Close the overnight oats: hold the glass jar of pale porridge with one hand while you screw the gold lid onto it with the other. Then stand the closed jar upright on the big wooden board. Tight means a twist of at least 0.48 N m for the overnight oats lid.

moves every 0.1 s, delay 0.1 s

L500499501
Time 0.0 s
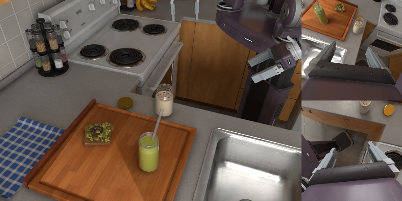C539 R539616539507593464400506496094e577508569 L587623448424563514517499598094e632519455

R499500500500498501500 L499500501497503499500
R497501498500494503500 L497502501491508497500
R494503496500488506500 L494504502484515494500
R491505494501483509500 L492505502478522491500
R488507492501479511500 L490506503475527490500
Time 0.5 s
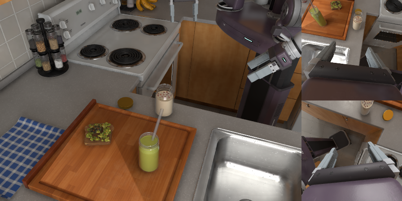C539 R537617538506594465401500483094e576509568 L586625448431571515534514593094e629518458

R487508490501475512500 L489506503475531489500
R486508489502472514500 L489506503476535488500e484494511
R486508488503471514500 L489506503478537488500e482494505
R486508487503471514500 L490507503480538489500e481497502
R485508488503471514500 L489507502481539490500e481498502
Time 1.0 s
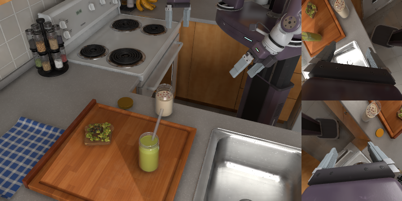C539 R529622531499596471428479434094e569512563 L580630450461591515588532535094e619514466

R485508489503471513500 L489507502482539492500e481499501
R486508489504471513500 L488507503482539494500e481500502
R486508489504471513500 L488507503482540495500
R486508489505470513500 L488507502482540496500
R486508488505471512500 L487507501482539497500
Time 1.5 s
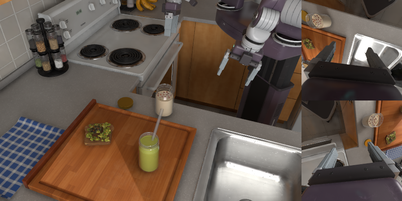C539 R520627525491596475480474406094e563516557 L573634450481598503588519455094e608515467

R487508489505473512500 L487507500481537498500
R489506491505477510500 L489506501483531499500
R493504494504483507500 L492504502488523500500
R495502495503488505500 L495503501491516499500
R496501496502490505500 L496502500491513498500
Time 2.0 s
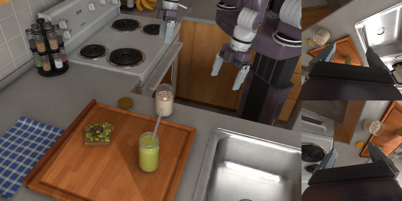C539 R515631520485596478522482404094e560519553 L568637450481597488553499415094e598515468

R496502497502490504500 L496502500491513498500e491504505
R496503497503489504500 L496503501491514499500e494505506
R492504494505483507500 L493504501487522498500e490508507
R488506490506476510497 L488506501482531495500
R486510488508472510500 L485508501480537494500
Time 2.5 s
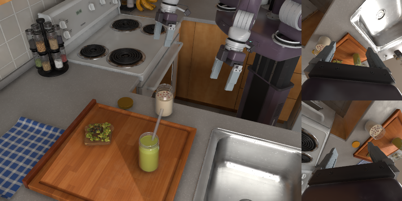C539 R510633517480596480550493414091e558522550 L564640449479594473517477404094e591518471

R485511488509471510500 L484509502480539494500
R486511488510471510500 L484510503480540496500
R487512489510471511500 L484510503481541498500
R487513489510471510500 L484510504481541499500
R487514488511471510500 L483511504481541501500
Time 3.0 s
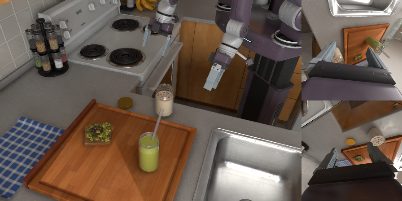C539 R502640510473595484587517454091e552529543 L555646450461584463448447433094e579528473

R486515488512472509500 L482511505481540503500
R486516488512472509500 L483511505480539505500
R486517489512472509500 L483511505477538506500
R486518488513472509500 L484511505475537507500
R485518489514472508500 L484512505474536507500
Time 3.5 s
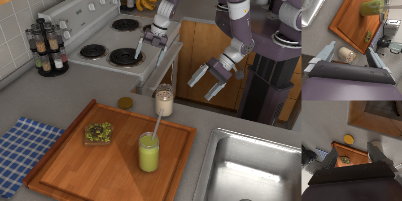C539 R494650503465593489593536511091e547540535 L545652452432567472428430507094e568546464

R485519489514472508500 L485513506474536506500
R486519489514472508500 L485515507475537505500
R486519488515472508500 L485516507477538504500
R486518488515473507500 L486516508479540505500
R486518489515473507500 L487517509481541506500
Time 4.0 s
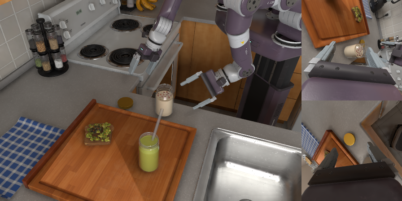C539 R486661497458591494567536565091e543553528 L535661456416554500465445576094e569563447

R486518489516473507500 L488517509483541509500
R485519489517473506500 L489517510485541512500
R485519490517474506500 L490516509486539517500
R486518490516475506500 L490516508487537521500
R488515491514478505500 L491514508489532524500
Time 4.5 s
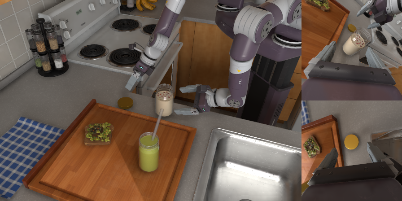C539 R478672491451587498523515596091e539567521 L527670460420537548539472588094e574579434

R491512493512482504497e497512496 L493512507492527525500e514549504
R493508496509487503500 L496509506494519522500
R495506498506491502500 L499506505496513517500
R498502499503495502500 L499503503498506509500
L499500501499502503500
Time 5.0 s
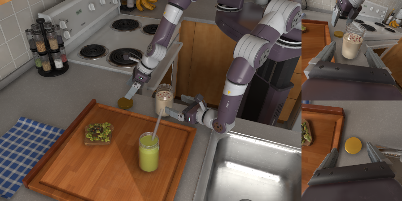C539 R475677488448585500500500600088e538573518 L524674463430518569570499572094e577596435

R501499502
hold
hold
hold
L501499502
R501499503
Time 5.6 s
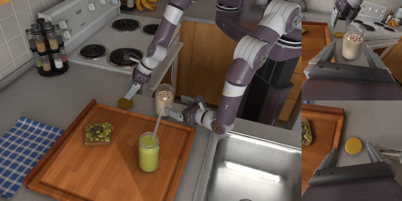C539 R474676488447585500500500600088e538574518 L524674463430517569570500571094e577597435

hold
hold
hold
R500505502 L499503505
R499512502 L496508509
R498520503 L491510514
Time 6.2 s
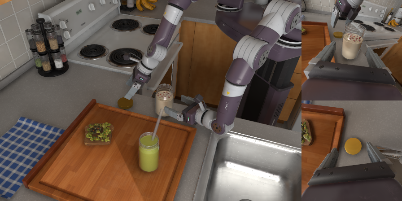C539 R474678488447585500500500600088e537576518 L524675464430517569570500571094e577599436

R496525503500500500500 L486508518
R493526503 L483504521
R490522503 L481500522
R491516502 L481499521
R494510501 L483499520
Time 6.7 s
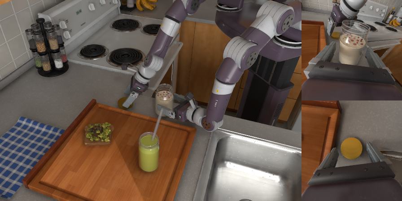C539 R470691489447585500500499600088e535590519 L515679473430518569570500571094e570602445

R497506500 L487498515
R499503501 L492498510
R501501501 L497499505
hold
L500499501
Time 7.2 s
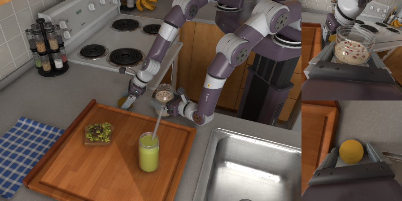C539 R469694489447585500500500600088e535593520 L510679479430518569570500571094e568603449

R501500501500500500460 L500499501500500500460
R501500501500500500460 L501499501500500500460
R501500501499500500460 L501499501500500500460
R501500502499500500490 L501499501500500501490
R501500502500500500490 L501499501500500501490
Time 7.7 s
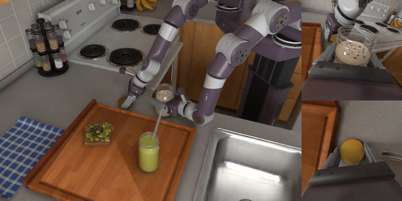C539 R469694489447585500500500600072e535593520 L509679479430517569570500571084e568603450

R501501502500500500490 L501499501500500500490
hold
hold
hold
hold
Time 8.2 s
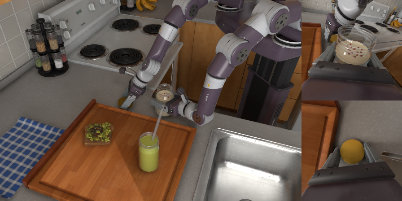C539 R469694489447585500500500600072e535593519 L509679479430518569570500571084e568603450

hold
hold
hold
hold
R501492502
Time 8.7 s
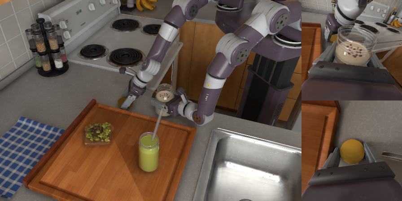C539 R469694489447585500500500600072e535593519 L509679479430518569570500571084e568603450

R502482501
R504469500501499500500
R508459500502497500500
R510449499502495499500
R513445498503494499500
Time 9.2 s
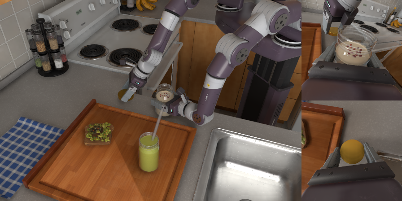C539 R471677488447585499495499600072e536575519 L509679479430517569570500571084e568603450

R521446495503493499500
R530451492502493499500
R542465488500493499500
R551479485499492499500
R556492483499493499500
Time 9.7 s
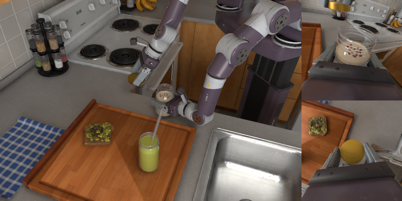C539 R488655482447585492482497598072e548551519 L509679479430517569570500571084e568603450

R556500483498494499500
R550506485498494499500
R541508488498494499500
R529509492499496500500
R518508495500497500500
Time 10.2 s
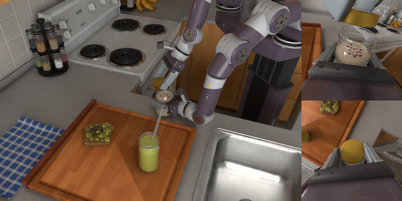C539 R510657475449585485472500596072e559549516 L510679479430517569570500571084e568603450

R508504498
R503501500
hold
R501499502
hold
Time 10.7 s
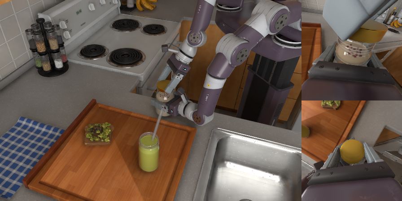C539 R513659474449585485471500596072e561551515 L510679479430517569570500571084e568603450

hold
hold
R501500503
R500501505
R500503505
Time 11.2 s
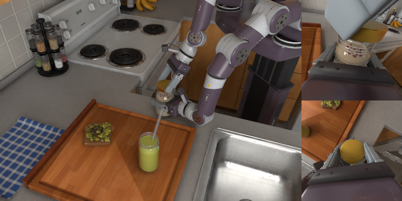C539 R513659475449585485471500596072e561551515 L510679479430517569570500571084e568603450

R501504503
R501505501
R501505501
R501499502
hold
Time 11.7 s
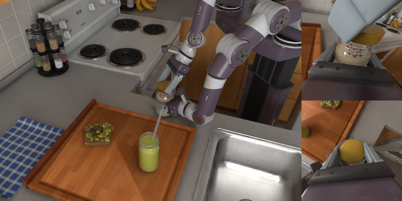C539 R513660475449585484471500596072e561552515 L510679479430517569570500571084e568603450

hold
hold
hold
hold
R501500501
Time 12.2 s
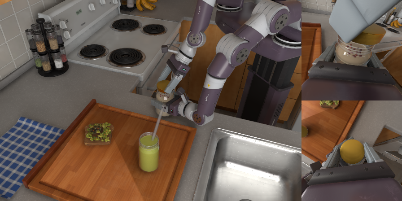C539 R513661475449585485471500596072e561552515 L510679479430517569570500571084e568603450

R501501501
hold
hold
hold
R501501500
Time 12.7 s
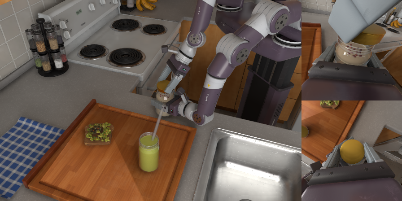C539 R513661475449585484471500596072e561552515 L510679479430517569570500571084e568603450

R502502500
R502504501
R501505501
R501505501
R501505502
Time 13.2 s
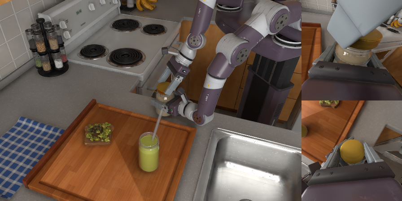C539 R513662474449585485471500596072e561553514 L510679479430517569570499571084e568603450

R501499502
hold
hold
L501499501
hold
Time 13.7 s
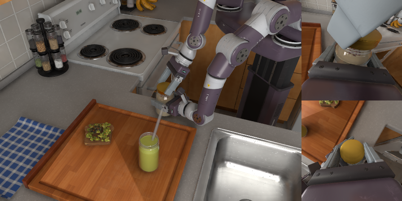C539 R513662475449585485471500596072e561553514 L510679479430517569570499571084e568603450

hold
R501500502
R501501502
hold
hold
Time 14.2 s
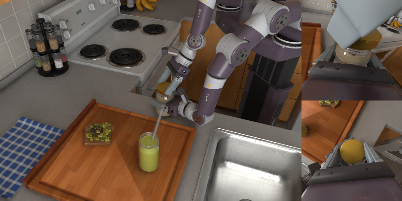C539 R513662475449585485471500596072e561553514 L510679479430517569570499571084e568603450

hold
hold
hold
hold
hold
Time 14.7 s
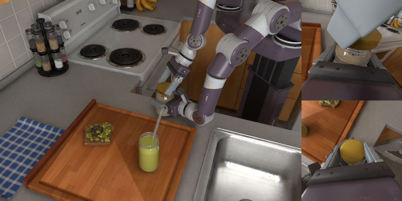C539 R513662475449585485471500596072e561553514 L510679479430517569570499571084e568603450

hold
hold
hold
hold
hold
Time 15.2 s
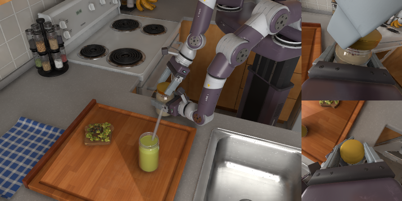C539 R513662475449585485471500596072e561553514 L510679479430517569570499571084e568603450

hold
hold
hold
hold
R501499501
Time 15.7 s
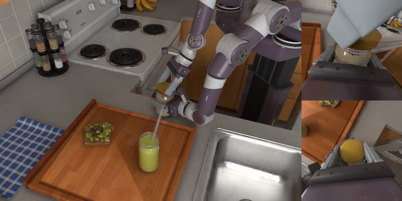C539 R513662475449585485471500596072e561553514 L510679479430517569570499571084e568603450

hold
hold
hold
R501499502500500500513
hold
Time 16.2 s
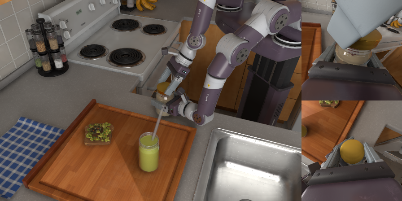C539 R513662475449585485471500596074e561553514 L510679479430517569570499571084e568603450

hold
hold
hold
R501502502502499496500
R502504502504497491500
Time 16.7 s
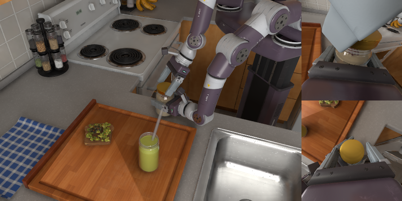C539 R513663475451586486470499595085e560553514 L510679479430517569570499571084e568603450

R502504502506496487500
R501503502507495486500
R501503502507494485500
R502503503507493482500
R503503503507492479500
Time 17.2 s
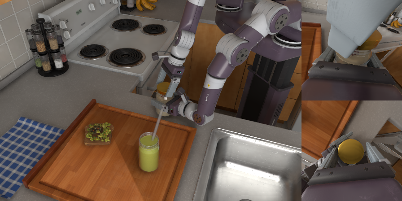C539 R514665475477597494461496592085e551553512 L510679479430517569570499571084e568603450

R505502501506493480500
R504500500504494484460
R503499500502496491460
R502499501500499496460
R502500502500500499490
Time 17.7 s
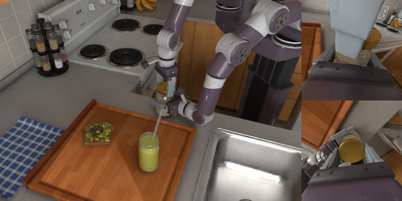C539 R515666475500600500453500588073e546558513 L510679479430518569570500571084e568602450

R501500502500500500490
R501500502500500500490
hold
hold
hold
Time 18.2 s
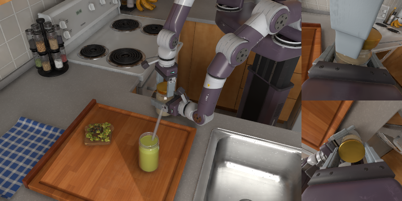C539 R515666475500600500453500588073e546558513 L510679479430517569570500571084e568603450

hold
hold
hold
R501500502500501499500
R501500502500511499500
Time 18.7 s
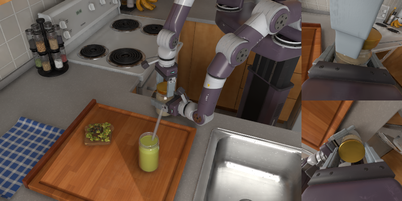C539 R515666475500600500453500588073e546559513 L510679479430517569570500571084e568603450

R501500502499525500500
R501500502499540500500
R501500502499550499500
R501500501499554499500
R501500501499555500500
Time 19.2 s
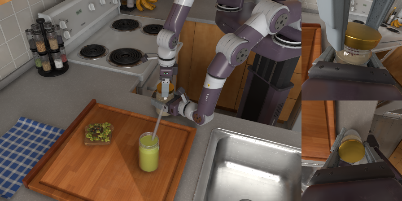C539 R515666475501600500525499597073e546559513 L510678479430517569570500571084e568603450

R501500501499556500500
R500500500499556500500
R500500500499556500500
R500500500499556501500
R500500500499555501500
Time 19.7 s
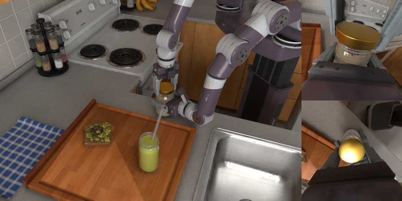C539 R515666475502600501596498527073e546559513 L510679479430517569570500571084e568603450

R499499500499555501500
R499499500499556501500
R499500501499556502500
R499499501499555502500
R498499501500555501500
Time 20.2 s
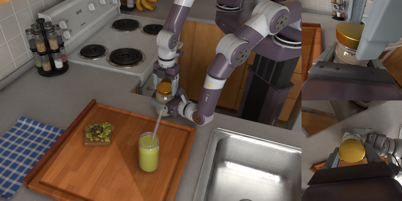C539 R516666475502600500579499439073e546559513 L510679479430517570570499571084e568603450

R498499501500556501500
R498500502500556501500
R498500502500555501500
R498500502500555500500
R498500502501552500500
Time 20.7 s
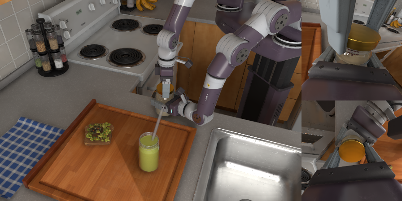C539 R516666475501600499478499402073e546559513 L509679479430518569570499571084e568603450

R499500502501547500500
R499500503500539501500
R499499503500532500500
R499500503500525500500
R499500503501519500500
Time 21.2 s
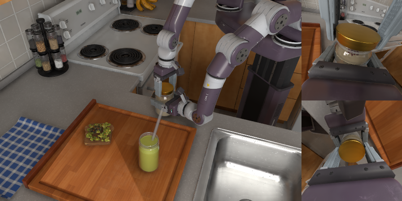C539 R515666475501600499422500437073e546559513 L509679479431518570571499570084e568603450

R500500503501512500500
hold
hold
hold
hold
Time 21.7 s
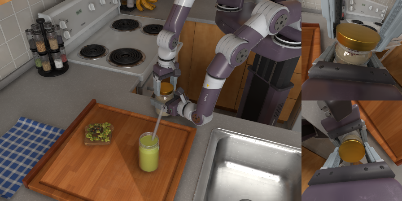C539 R515666475500600499417500444073e546559513 L509678479431517571572500570084e568603450

hold
hold
hold
hold
hold
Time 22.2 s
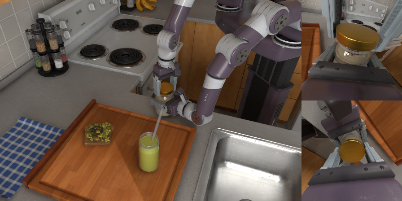C539 R515666475500600499417500444073e546559513 L509678479431517571572500570084e568603450

hold
hold
hold
hold
hold
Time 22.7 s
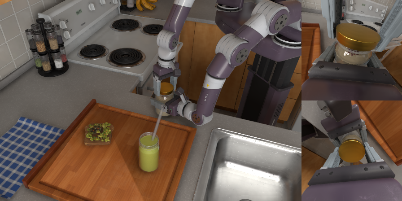C539 R515666475500600499417500444073e546559513 L509678479431517571572500570084e568603450

hold
hold
hold
hold
hold
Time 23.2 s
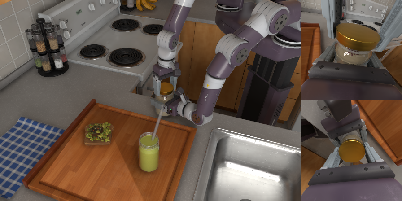C539 R515666475500600499417500444073e546559513 L509678479431517571572500570084e568603450

hold
hold
hold
hold
hold
